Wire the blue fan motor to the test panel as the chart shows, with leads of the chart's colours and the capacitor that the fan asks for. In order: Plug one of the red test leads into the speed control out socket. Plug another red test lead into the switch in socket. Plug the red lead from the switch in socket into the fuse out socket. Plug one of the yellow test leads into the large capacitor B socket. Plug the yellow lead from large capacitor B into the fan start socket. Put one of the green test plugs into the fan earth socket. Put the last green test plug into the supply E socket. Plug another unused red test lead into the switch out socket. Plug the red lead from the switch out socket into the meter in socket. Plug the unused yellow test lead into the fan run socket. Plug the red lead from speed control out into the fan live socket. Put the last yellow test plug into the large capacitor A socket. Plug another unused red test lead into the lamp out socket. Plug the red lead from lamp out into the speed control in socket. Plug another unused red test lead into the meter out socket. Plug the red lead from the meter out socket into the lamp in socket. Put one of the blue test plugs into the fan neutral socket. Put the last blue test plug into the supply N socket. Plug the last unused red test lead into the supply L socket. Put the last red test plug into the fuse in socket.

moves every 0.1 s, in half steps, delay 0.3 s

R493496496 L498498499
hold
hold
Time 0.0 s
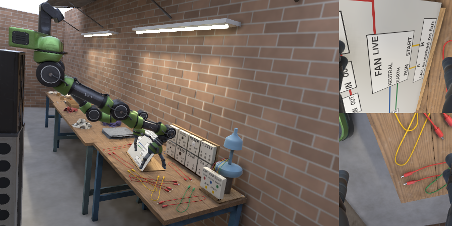C512 R498666613500600500593500536126t500425646i512574647m488574647e441579584 L476665708545588517418548469126t500575645i512426647m488426647e384609673

hold
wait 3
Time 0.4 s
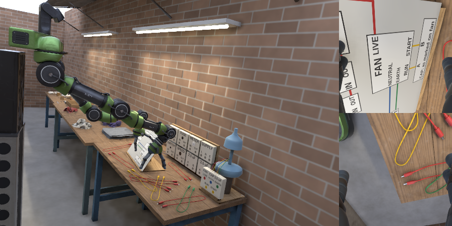C512 R498666613500600500593500536126t500425646i512574647m488574647e442578584 L476666708545588517418548469126t500575645i512426647m488426647e384609673

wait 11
R494492498t500501500i500499500m500499500 L498494499501500498500t500499500i500501500m500501500
R506474502501500496500t500509500i500491500m500491500e502496501 L506472502502500491500t500491500i500509500m500509500
R522452511504500493500t500512500i500488500m500488500e506484502 L513444506507500482500t500488500i500512500m500512500
R541422520506500487500t500511499i500489499m500489499e515470507 L524406512512502471500t500489500i500511500m500511500
R556400527509500484500t500510499i500490499m500490499 L528378514514504462500t500489500i500511500m500511500
R562384529509500481500t500511500i500489500m500489500 L524358515517506456500t500489500i500511500m500511500
R560380528509500481500t500512500i500488500m500488500 L514350515517508456500t500489500i500511500m500511500
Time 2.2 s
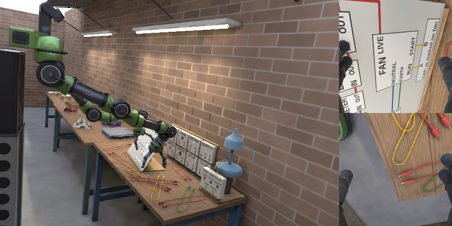C512 R501662615502600501593498536111t500435646i512563647m488563647e442576585 L478660709550585519421553470112t500565646i512436647m488436647e382611672

R550390525509500484500t500512500i500488499m500488499 L497348516519512456500t500489500i500511500m500511500
R538408520507500485500t500512495i500488494m500488494 L477350517522516459500t500489497i500511496m500511496
R521442510t500512490i500487489m500487489 L446368520527524463500t500489493i500511492m500511492
R506470502t500513485i500487486m500487486 L417390523530528468500t500488486i500513485m500513485
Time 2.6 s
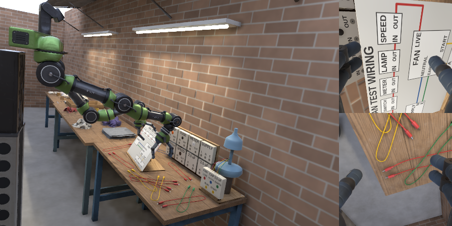C512 R512644620512599506593487535084t500449645i512550647m488550647e445566586 L482637711569569524435573478086t500552646i512449647m488449647e378614671

Rt500512489i500489490m500489490 L384432524532532478500t500488486i500512487m500512487
Rt500511493i500490494m500490494 L363468527533532486500t500489491i500511492m500511492
Rt500510498i500491498m500491498 L349498528532530496500t500489496i500510497m500510497
Rt500506499i500494499m500494499e500502500 L346510528530528502500t500491499i500506499m500506499
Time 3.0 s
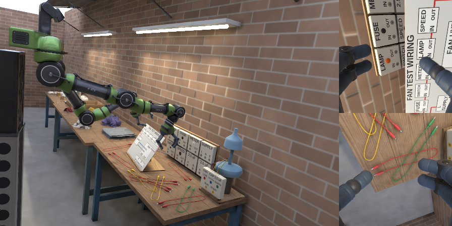C512 R517635623517598508592481535050t500465634i512532634m488532634e446561587 L474616715584550522450586498054t500537636i512466636m488466636e367620671

Rt500505500i500495500m500495500 L345516530529524506500i500505500m500505500
Rt500503499i500498500m500498500 L346518531526520509500t500497499i500502500m500502500
Rt500509496i500494498m500494498 L347520534525514511500t500491495i500507497m500507497
Rt500503498i500498499m500498499 L348520535522512514500t500497499i500502499m500502499
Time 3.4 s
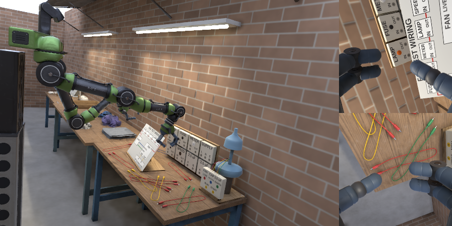C512 R517635623517598508592481535030t500476630i512523630m488523630e447561587 L450615720589544515454586522031t500524630i512476630m488476630e349628668

Rt500507497i500494498m500494498 L348520538521508515500t500492497i500506498m500506498
Rt500497502i500501501m500501501 L348518541520504517500t500503503i500499502m500499502
L350520542518502518500
L350520542517500520500
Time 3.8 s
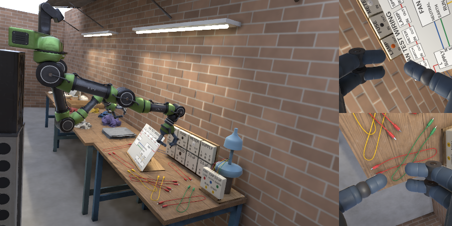C512 R517635623517598508592481535020t500482627i512519629m488519629e447562587 L425618725587547514451579538021t500518627i512481629m488481629e336632662

L351520541514498520500
L350520539513494522500t500501500
L350520539510492522500
L351518538509492521500
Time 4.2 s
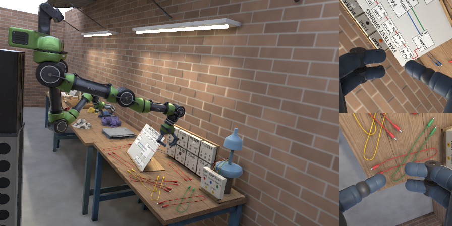C512 R517635623517598508592481535023t500479629i512519630m488519630e447562587 L400621732582554517445569546023t500521630i512480631m488480631e328633656

L372516532506492518500
L400512524505494515500
L437508515
hold
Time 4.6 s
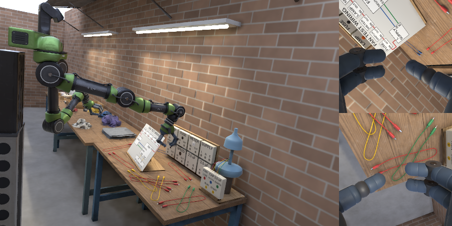C512 R517635623517598508592481535023t500479629i512520630m488520630e447562587 L375625739575562523436560548024t500521630i512480631m488480631e325634653

L489500501500498503500
hold
hold
hold
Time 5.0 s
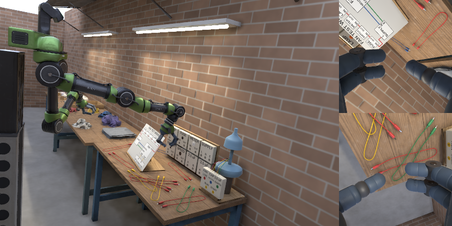C512 R517635623517598508592481535023t500479629i512520630m488520630e447561587 L365626742571565526432555548024t500521630i512480631m488480631e325634652

hold
hold
hold
L497496497
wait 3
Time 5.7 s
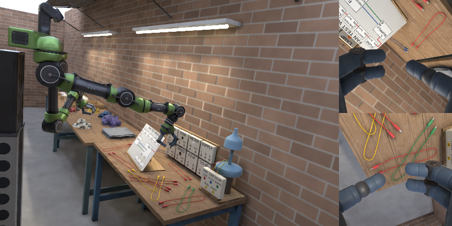C512 R517635623517598508592481535023t500479629i512520630m488520630e447562587 L365626742571566526431555547024t500521630i512480631m488480631e325634652

hold
R495498493
R501500490503500500500
R509504481505498497500e505514485
R516508469507498495500
R525514456509496492500
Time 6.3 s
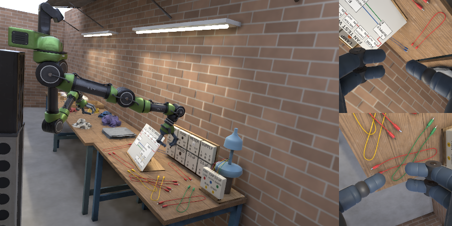C512 R517635622517598508592481535023t500479629i512520630m488520630e447561587 L365626742571566526431555547024t500521630i512480631m488480631e325634653

R533518444512496492500
R539520430515494489500
R542520417517494486500
R543524405517492483500
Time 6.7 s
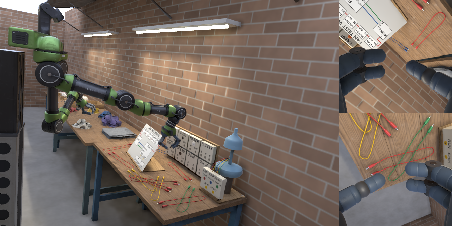C512 R521637617520597513590477536023t500479629i512520630m488520630e447568582 L365626742571566526431555547024t500521630i512480631m488480631e325633652

R540524392517492480500
R536522378517490477500
R528522366517488475500
R518518354515488473500
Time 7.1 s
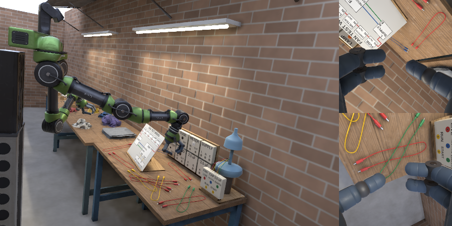C512 R529641603527593524587466536023t500479629i512520630m488520630e446579571 L365626742571566526431555547024t500521630i512480631m488480631e325633652

R504516345512486471500
R488510339510486469500
R472506336507484467500
R455500335503484466500
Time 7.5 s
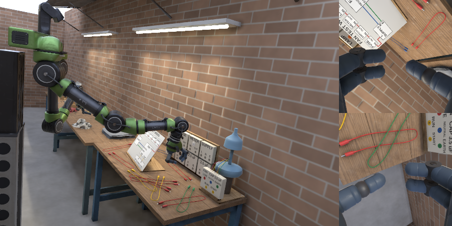C512 R534644580538586534578450538023t500479629i512520630m488520630e440594557 L365626742571566526431555547024t500521630i512480631m488480631e325633652

R437496337499484465500
R417490342495484466500
R402486350491484468500
R388480361488484468500
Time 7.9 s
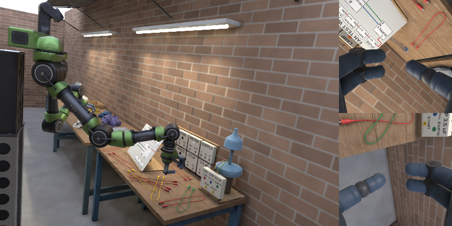C512 R528645553550576541563436543023t500479629i512520630m488520630e427610543 L365626741571566526431555547024t500521630i512480631m488480631e325633653

R377476373485484471500
R368472386482486472500
R364468401480486475500
R362466415477488478500
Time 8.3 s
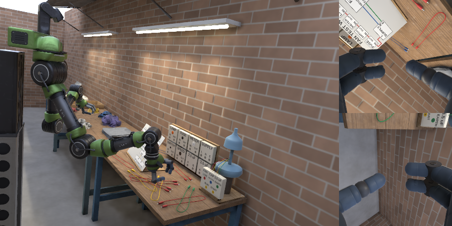C512 R511642529559569542546428552023t500479629i512520630m488520630e408622535 L365626741571566526431555547024t500521630i512480631m488480631e325633653

R363464432476488482500
R368462445475490483500
R375464455475492486500
R384464466476492488500
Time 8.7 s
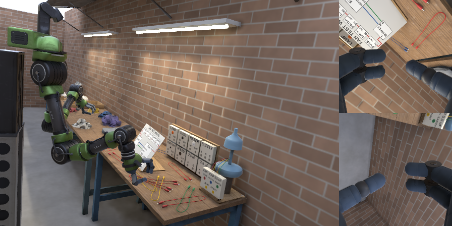C512 R489637514566565538532430564023t500479629i512520630m488520630e389629535 L365626741571566526431555547024t500521630i512480631m488480631e325633653

R393466474479494490500
R407468483481494491500
R421472487484496494500
R434478491485496495500
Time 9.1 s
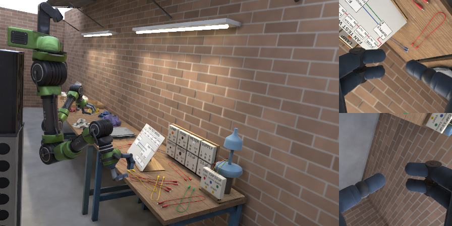C512 R470631507569565533524437574023t500479629i512520630m488520630e375633540 L365626742571566526431555547024t500521630i512480631m488480631e325633653

R450482494489498498500
R464488496493498499500
R480492499
hold
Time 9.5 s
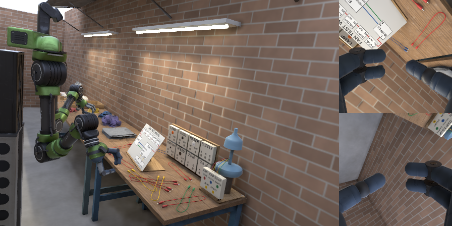C512 R458627506570565528520443580023t500479629i512520630m488520630e368633544 L365626742571566526431555547024t500521630i512480631m488480631e325633653

hold
hold
hold
hold
R496498499
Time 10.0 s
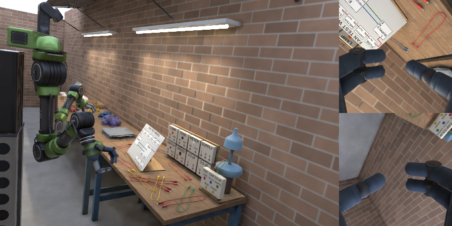C512 R456626506570566528520445581023t500479629i512520630m488520630e366633545 L365626742571566526431555547024t500521630i512480631m488480631e325633653

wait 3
E498502
E482514
E455535
E431554
E424560
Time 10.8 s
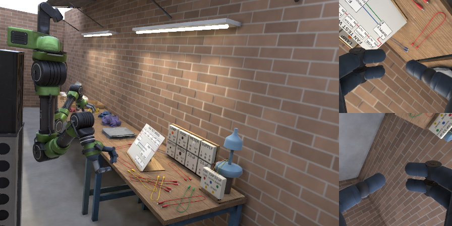C512 R455626505570566528520445581023t500479629i512520630m488520630e366633545 L365626742571566526431555547024t500521630i512480631m488480631e325633653

E441547
hold
hold
hold
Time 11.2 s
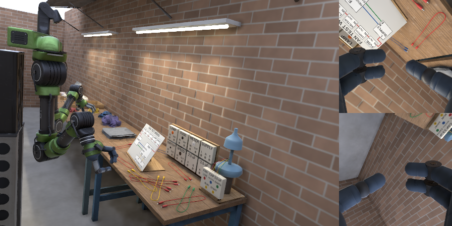C512 R455626505570566528520445581023t500479629i512520630m488520630e366633545 L365626742571566526431555547024t500521630i512480631m488480631e325633653

hold
hold
hold
R505510519499492504500
R513522546499482508500
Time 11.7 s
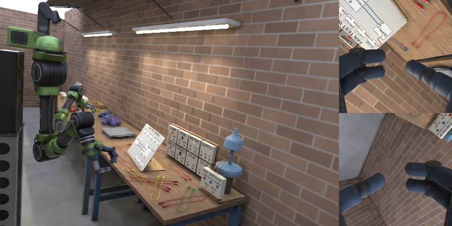C512 R455626505570566528520445581023t500479629i512520630m488520630e366633545 L365626742571566526431555547024t500521630i512480631m488480631e325633653

R522538577499470513500
R528548601501462515500
R533554615500456517500
R533556620502456518500
R529548603501462515500
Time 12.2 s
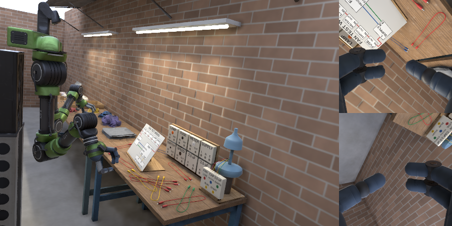C512 R458630514564569535514446583023t500479629i512520630m488520630e366634546 L365626742571566526431555547024t500521630i512480631m488480631e325633653

R522538581502470511500
R513522550502482507500
hold
hold
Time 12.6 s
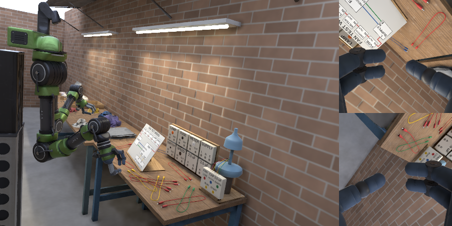C512 R463639533547574548499446584023t500479629i512520630m488520630e368633545 L365626742571566526431555547024t500521630i512480631m488480631e325633653

hold
hold
B502500500
B506500500
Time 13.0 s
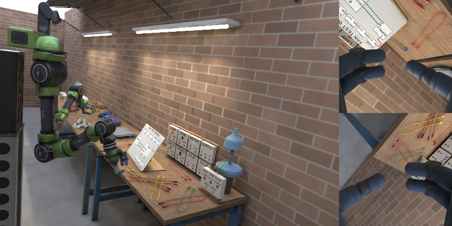C512 R464641537542575551496446584023t500479629i512520630m488520630e369633545 L365626742571566526431555547024t500521630i512480631m488480631e325633653

B513499500
B520498500
B527498500
R506504500 B533498500
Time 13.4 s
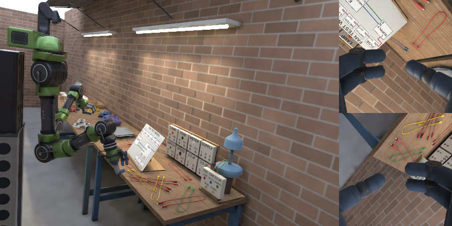C512 R466641538543575551496446584023t500479629i512520630m488520630e371633546 L366626742571565526431555547024t500521630i512480631m488480631e327633653

B540497500
B545497500
B550497500
B554497501
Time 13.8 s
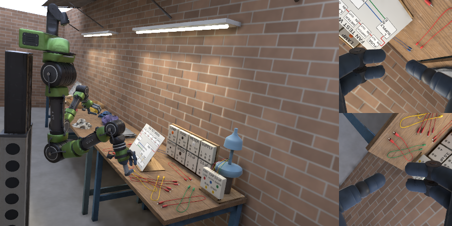C512 R477641541543575551496446584023t500479629i512520630m488520630e380633549 L377626745571566526431555547024t500521630i512480631m488480631e336633656

B558496501
R500500500 B561496500
B563495500
B565495500
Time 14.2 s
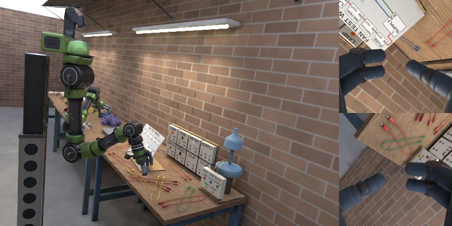C512 R501641549542575551496446584023t500479629i512520630m488520630e405633557 L401626753571566526431555547024t500521630i512480631m488480631e362633664

B566495500
B566496500
B566496501
B564496501
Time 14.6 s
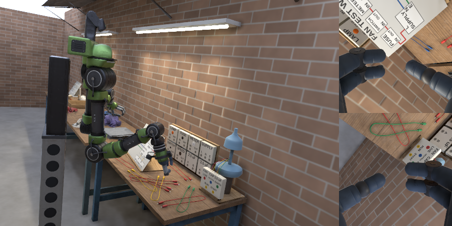C512 R527641556542575551496446584023t500479629i512520630m488520630e431633564 L427626761571566526431555547024t500521630i512480631m488480631e388633672

B562496500
B559496500
B556496500
B552496500
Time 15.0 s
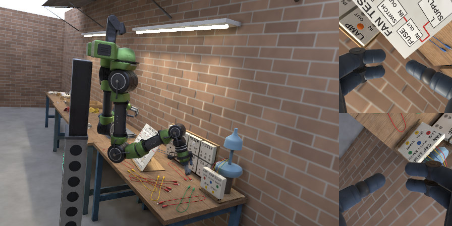C512 R553641565542575551496446584023t500479629i512520630m488520630e457633573 L453626769571566526431555547024t500521630i512480631m488480631e413633680

B547497500
B541497500
B535497500
B529498500
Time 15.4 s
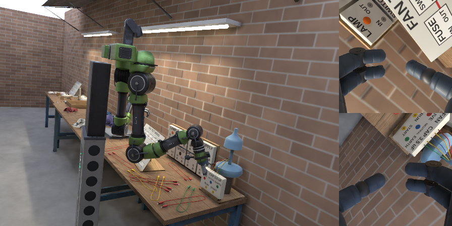C512 R574641571542575551496446584023t500479629i512520630m488520630e478633579 L474626775571566526431555547024t500521630i512480631m488480631e435633686

B523499501
B516499500
B509499500
hold
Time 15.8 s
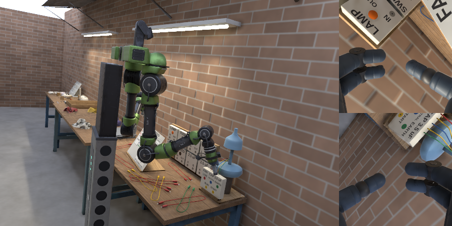C512 R586641575542575551496446584023t500479629i512520630m488520630e490633583 L486626779571566526431555547024t500521630i512480631m488480631e447633690

hold
hold
hold
hold
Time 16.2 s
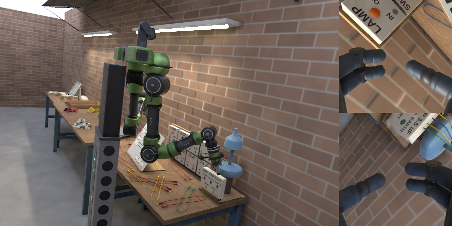C512 R588641576542575551496446584023t500479629i512520630m488520630e493633584 L488626780571566526431555547024t500521630i512480631m488480631e449633691

hold
hold
hold
hold
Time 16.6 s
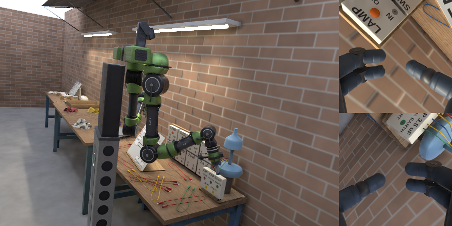C512 R588641576542575551496446584023t500479629i512520630m488520630e493633584 L488626780571566526431555547024t500521630i512480631m488480631e449633691

R506510524500492504500
R516526553501482509500
R530544593502470516500
R537558615503464520500
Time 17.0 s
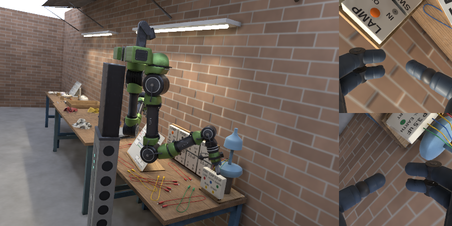C512 R588642576542575551495446584023t500479629i512520630m488520630e493633584 L488626780571566526431555547024t500521630i512480631m488480631e449633691

R536556613501466520500
R527548592500472517500
R514528557500482511500
hold
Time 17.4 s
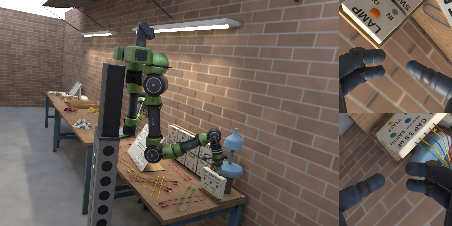C512 R594650593524578558486444582023t500479629i512520630m488520630e500633584 L488626780571566526431555547024t500521630i512480631m488480631e449633691

hold
hold
hold
hold
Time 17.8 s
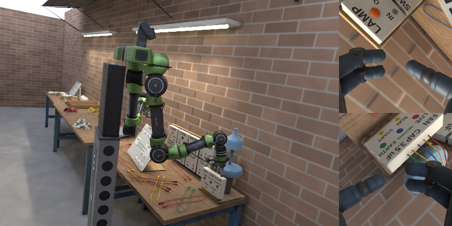C512 R596654600515579559482443580023t500479629i512520630m488520630e504632584 L488626780571566526431555547024t500521630i512480631m488480631e449633691

R500496500 L500496500
R498482499e500482500 L498482499e500482500
R498464499e500464500 L498464499e500464500
R498444499e500448500 L498444499e501448503
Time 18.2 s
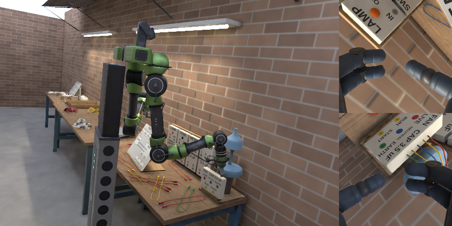C512 R596654600515579559482443580023t500479629i512520630m488520630e504632584 L488626780571566526431555547024t500521630i512480631m488480631e449633691

R496434499e504444500 L496434499e502444507
R498434499e504444500 L498434499e501444509
R498438499e503444499 L498438499e500446504
R498448499e500446500 L498448499e499444497
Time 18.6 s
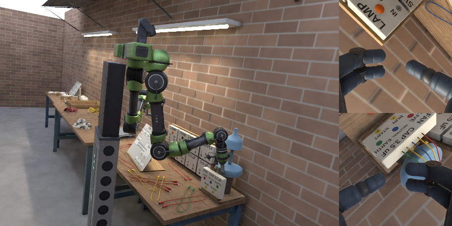C512 R596646601516579559482443580023t500479629i512520630m488520630e504625584 L488618780571566526431555547024t500521630i512480631m488480631e449627691

R499462497e496450500 L499462497e498450489
hold
hold
hold
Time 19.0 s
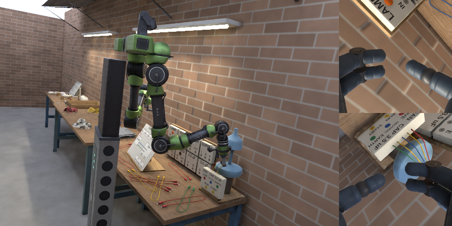C512 R596637601515579559482443580023t500479629i512520630m488520630e504616584 L488609780571566526431555547024t500521630i512480631m488480631e449618692

L498498499
hold
hold
R481498510507514498500
R460496521516530498500
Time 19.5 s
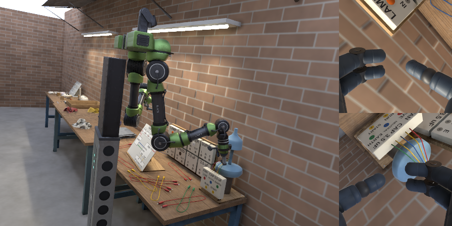C512 R596636600515579559482443580023t500479629i512520630m488520630e504615584 L488609780571566526431555547024t500521630i512480631m488480631e449616691

R429496533529548498500
R408496539536562501500
R396498541541570505500
R396498541541574511500
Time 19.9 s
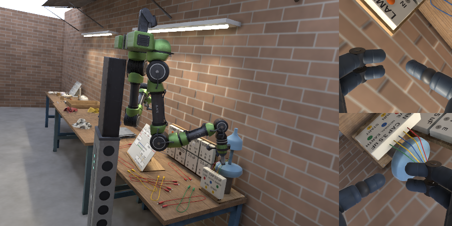C512 R593636602522576561489439579023t500479629i512520630m488520630e496616585 L489609780571566526431555547024t500521630i512480631m488480631e449616691

R404502538540572518500
R413504535541570522500
R421508532539568526500
R424512530537568532500
